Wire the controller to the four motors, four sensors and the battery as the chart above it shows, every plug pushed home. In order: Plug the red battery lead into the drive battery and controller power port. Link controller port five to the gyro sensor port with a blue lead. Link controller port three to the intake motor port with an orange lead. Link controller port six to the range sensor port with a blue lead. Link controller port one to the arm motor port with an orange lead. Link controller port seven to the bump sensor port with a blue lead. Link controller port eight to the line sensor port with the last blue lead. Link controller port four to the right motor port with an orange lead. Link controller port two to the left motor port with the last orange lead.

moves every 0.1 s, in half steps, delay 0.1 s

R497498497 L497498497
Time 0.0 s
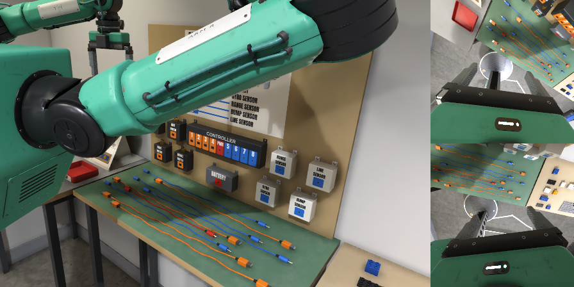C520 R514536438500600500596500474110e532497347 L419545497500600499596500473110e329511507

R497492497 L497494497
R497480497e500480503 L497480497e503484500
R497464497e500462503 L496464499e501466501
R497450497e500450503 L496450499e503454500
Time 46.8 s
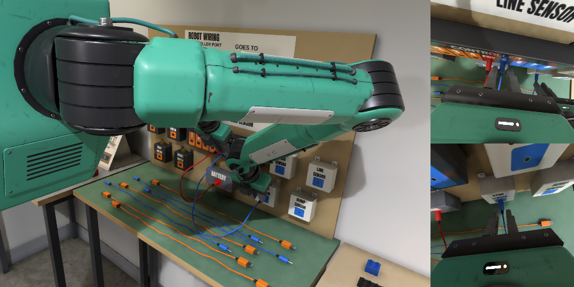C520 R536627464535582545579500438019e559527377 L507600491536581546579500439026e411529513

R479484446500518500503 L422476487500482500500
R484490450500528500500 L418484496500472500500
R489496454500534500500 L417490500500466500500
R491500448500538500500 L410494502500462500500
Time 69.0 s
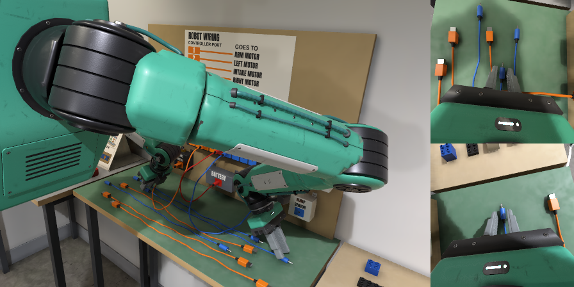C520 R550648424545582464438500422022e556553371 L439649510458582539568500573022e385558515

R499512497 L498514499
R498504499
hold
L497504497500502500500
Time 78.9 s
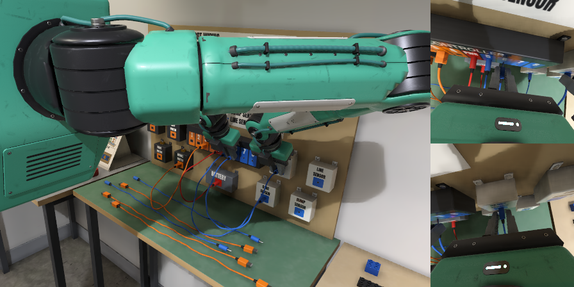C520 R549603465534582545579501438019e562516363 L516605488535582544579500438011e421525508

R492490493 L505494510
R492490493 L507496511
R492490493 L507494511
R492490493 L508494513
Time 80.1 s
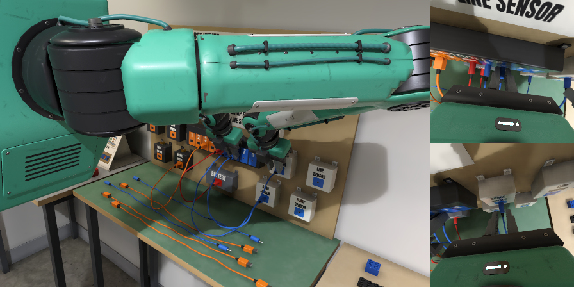C520 R547601462534582545579501438019e563515361 L517605490535583544579500438011e421526507

hold
hold
L498498499500500500500
hold
hold
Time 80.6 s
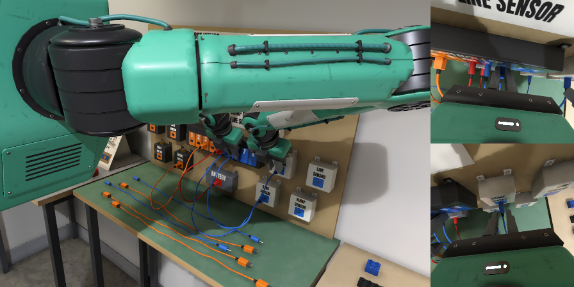C520 R547601462534582545579501438019e563515361 L517605490534583544579500438011e421525507

hold
L496498499
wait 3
L496498499500500500514
L496498499500500500507
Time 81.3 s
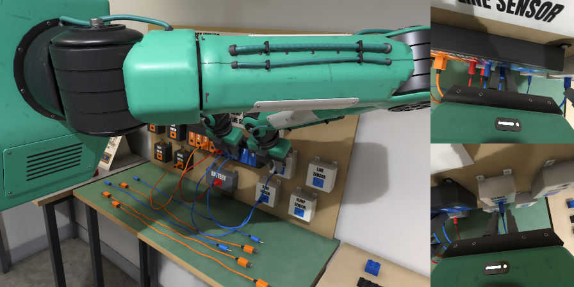C520 R547601462534582545579501438019e563515361 L517605490535583544579500438017e421525507

hold
hold
R494494498 L496494499501500498504
R486478486499500497500 L489476490503500497500
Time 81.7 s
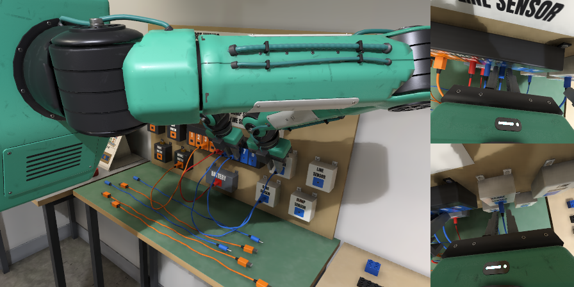C520 R546600462534582545579501438019e563515360 L517604490535583544579500438022e421525508

R478464473 L475462480505498498503
R473468463501504498500 L445460482505496498500
R475482457501510498503 L418470492503490499500
R478496460499522497500 L407482505501478498500
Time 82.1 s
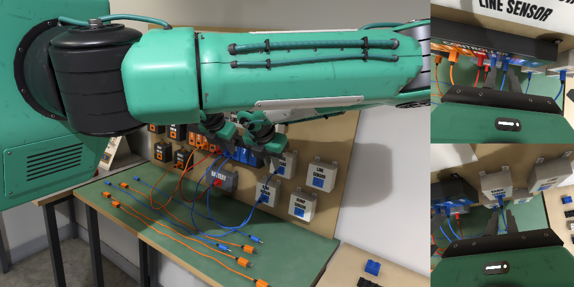C520 R542595455537582544577500436022e563513356 L507597487535581547581500441025e416520511

R481504463499530497500 L405490510500468500500
R484510462500534500500 L402494513500464500500
R483512458500534500500 L395494513500464500500
R482514455500534500500 L391494514500466500500
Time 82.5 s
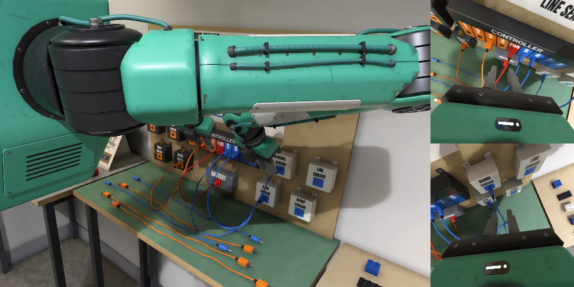C520 R539597447546582534560500420022e563516358 L487596490523581554592500461025e406520516

R480514456500532500503e496514522 L388496515500468500500
R480518456500532500500 L386502516500466500500
R483520458498532499500 L389510518499466502500
R485528459498534499500 L391520520499464502500
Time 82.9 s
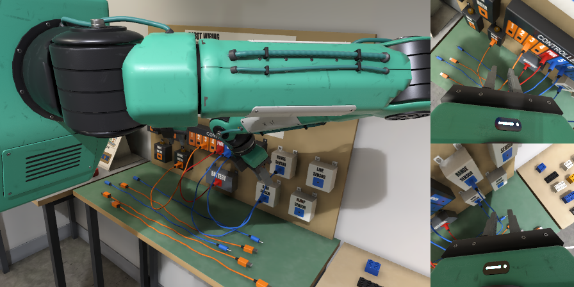C520 R535601438553582523540500408025e563519361 L465596494510581558599500484025e393521521

R487534459500536500500 L394528521500462500500
R488538464500536500500 L403536520500462500500
R491540467500536500500 L410542519500464500500
R492546469498536499500 L419550520500464500500
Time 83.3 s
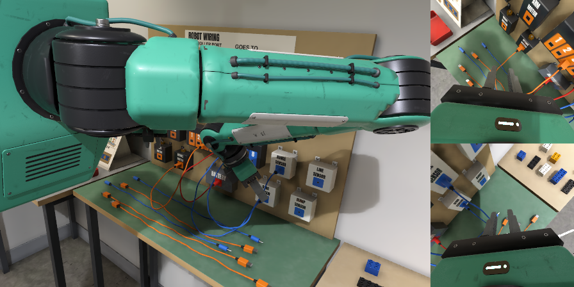C520 R533609430557582508515500401025e562527366 L445603499495581558599499510025e381527523

R494550470498536499500 L424558522500462500500
R495554473500536500500 L431564522499462502500
R496556475500536500500 L434570523499464502500
R497556478500536500500 L437570522500464500500
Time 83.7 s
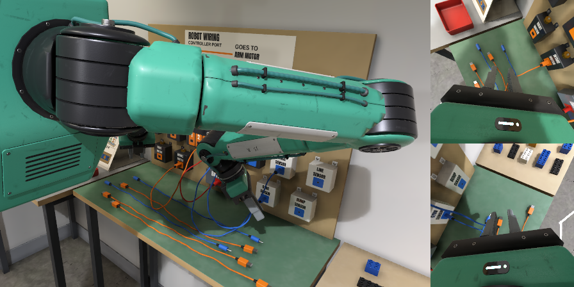C520 R532620425557582492488499401025e560536369 L430617504478581554593500536025e372536523

R497554478500536500500 L439568521501464498500
R499550478501536498500 L445562518501464498500
R498546482500534500500 L452556517500466500500
R501546485500532500500 L455554518500466500500
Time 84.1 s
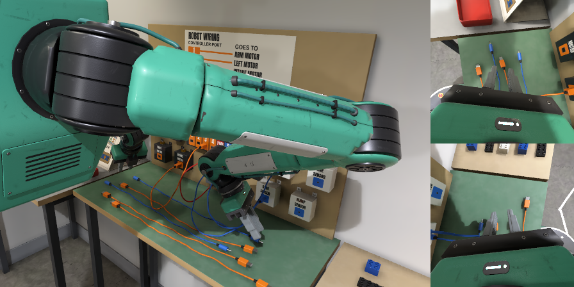C520 R531631421553582478463499407025e558545371 L419630508465581547580500559025e365543522

R505546493500532500500 L463552521500468500500
R512542509502532501500 L482544526500468500500
R511536529502530501500 L502534530500470500500
R491522548500518500500 L514522531501482498500
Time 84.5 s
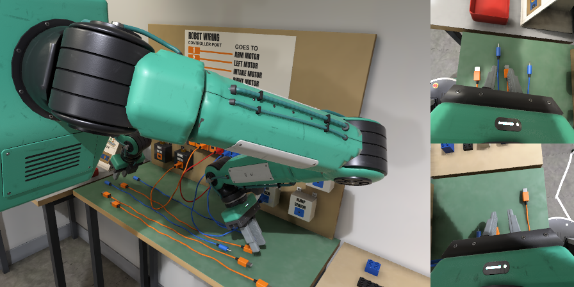C520 R533641423547582466442499418025e555551374 L415640514455581538564500577025e364549521

R470512555500506500500 L518514528
R466502547 L515508518
R475500529 L509504510500500500500
R487498512 L503500503
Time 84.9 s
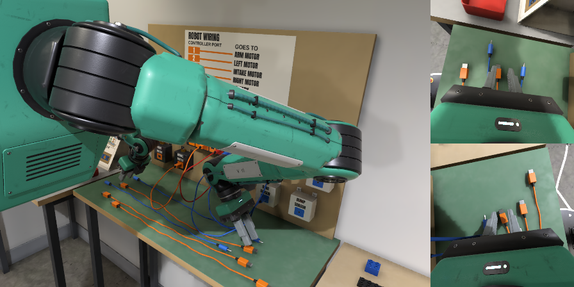C520 R528642433546582465440499420025e551555384 L418643518454581536562500578025e366550520

R495498502
hold
hold
hold
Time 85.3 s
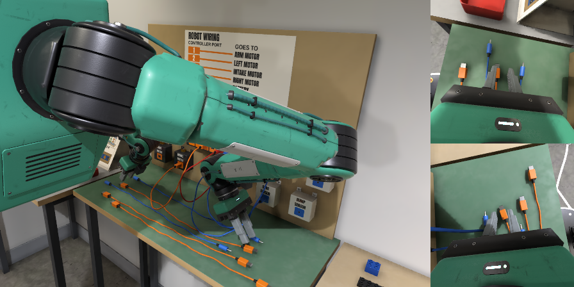C520 R527642433546582465440499420025e550555384 L418643519454581536562500578025e366550520

hold
R501498496
hold
hold
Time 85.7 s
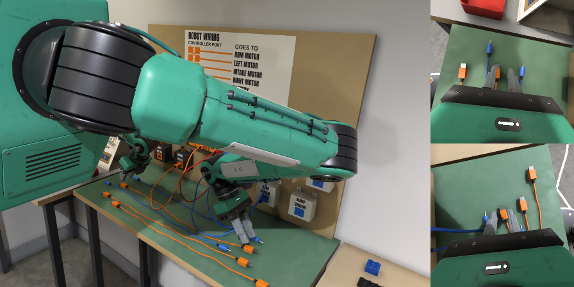C520 R528642433546582465440499420025e550555384 L418643519454581536562500578025e366550520

hold
R499506497500488500500 L499514485498486499500
R499514497501476498500 L499528474499476497500
R497516497503470499500 L497532478499482497500
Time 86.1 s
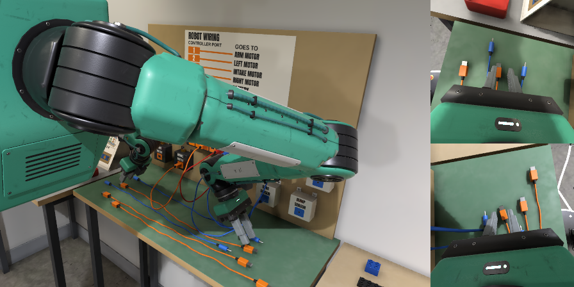C520 R528644433549582469447499415025e550555384 L418646516451581532555500584025e367553519

R496516499502472501500 L499526491
R497520497500482500500 L499518497
R498524499 L500512500
R499520497 L500506500
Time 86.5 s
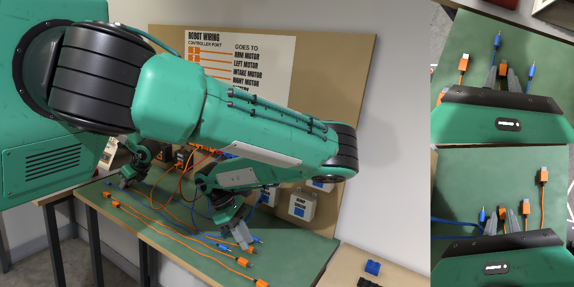C520 R527648433552582476459500409025e550556384 L418650515451582530552500585026e368555518

R500514500
hold
hold
R500502500502500501475 L499504497501500498474
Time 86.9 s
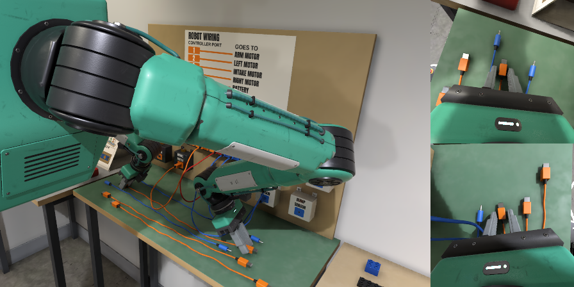C520 R527650433552582476459500409025e549557384 L418650515451582530553501585026e368555518

hold
hold
L500506500
L500506500500500500500
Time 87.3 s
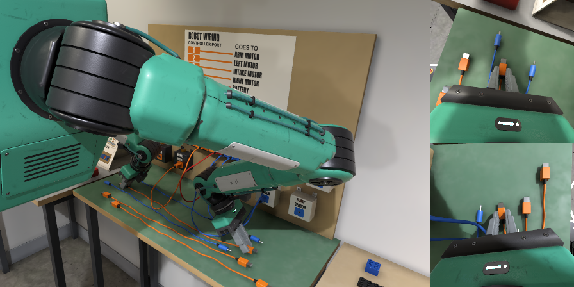C520 R527650432552582476458500409015e550557384 L418650515451582530552500585015e368555518

hold
hold
R493478495e504484501 L496482492e496486505
R486458491500498500500 L493460485501502498500
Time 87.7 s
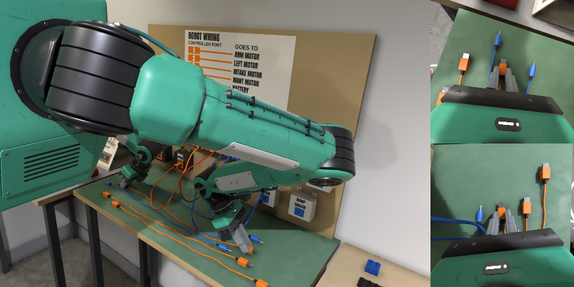C520 R527649432552582476459500409015e550556384 L418649514451582530552500585015e368554519

R478450484500490500500 L487450476501512498500
R473458475500482500500 L484458467500524500500
R472466473500474500500 L483468464500534500500
R471474475500470500500 L485474465500538500500
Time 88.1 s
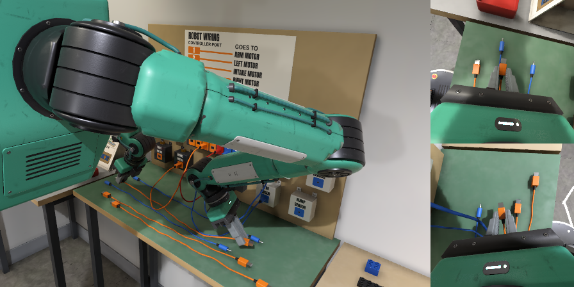C520 R521640428555582483470500405015e552551382 L415640509457582537565500576015e364549520

R468474482500470500500 L488474468500538500500
R462468488500470500500 L492470469499538502500
R455460507500470500500 L498462476499538502500
R451452525500470500500 L505456485500538500500
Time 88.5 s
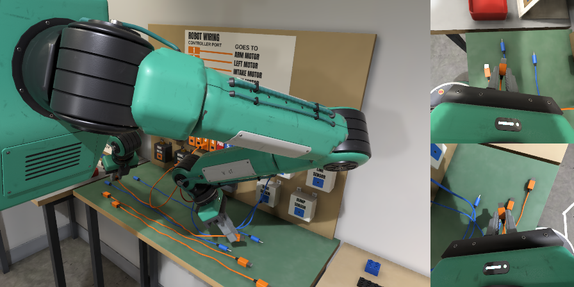C520 R514633427557582496492501400015e553547384 L413634503469582548584500555015e361545521

R450448539498470499500 L513454494500538500500
R453448547500470500500 L517456500500538500500
R452446557500470500500 L524454504500538500500
R449440565500470500500 L527450508500538500500
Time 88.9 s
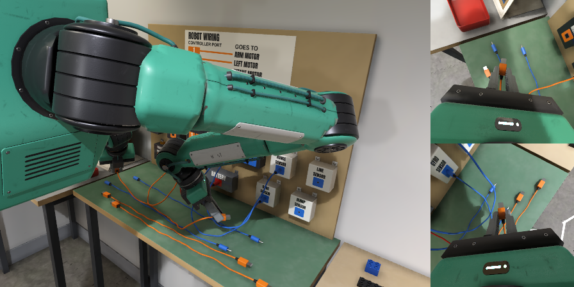C520 R504622437556582508514500401015e550541394 L417625503484583554596499529015e359538523

R445438570500470500500 L528446510502538501500
R444438573500470500500 L529446513502536501500
R444436578502470501500 L532446512500536500500
R447438577502470501500 L534448512500536500500e484450503
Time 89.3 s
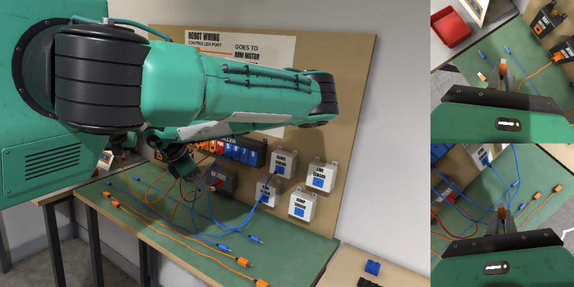C520 R492609453553582520535500406015e543533407 L423614506499582557600500502015e356528524

R451444572500470500500 L533450514500538500500e481452500
R452448568500470500500 L534454517500538500500e477458498
R453452566500470500500 L538460518500538500500e478464496
R453456570502470501500 L542462524500536500500e480464497
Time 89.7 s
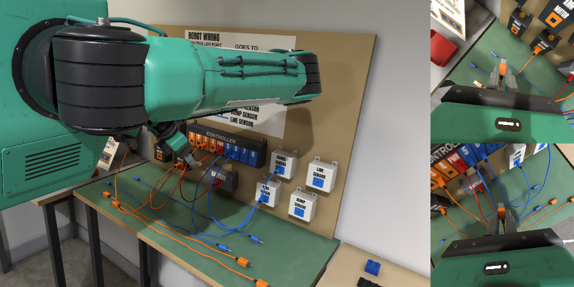C520 R482598469548582531555500416015e537524415 L431605509515582555597500475015e352519523

R457470572502472501500 L551474535500538500500e489472496
R462480571502472501500 L560482545500538500500e494476498
R468492565500470500500 L561492550502538501500e504478499
R478502556500470500500 L557502548502536501500
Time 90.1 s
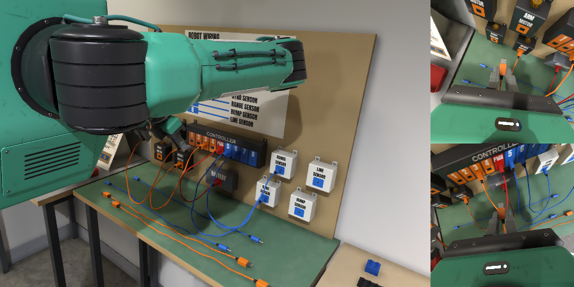C520 R474594484540582540571500430015e531521421 L443601518529582549586500450015e350513523

R491508550502478501500 L553508547500528500500
R503512546502486501500 L548510545500516500500
R514516537 L537512539
R518514528 L526512528501502498500
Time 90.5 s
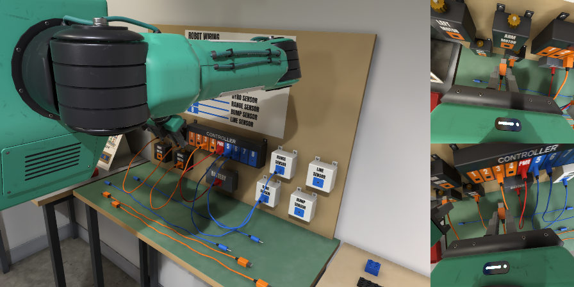C520 R474597495535582545579500438015e530522422 L453604528535583544579500438015e354513524

R512506513 L512506513
R504500501
hold
hold
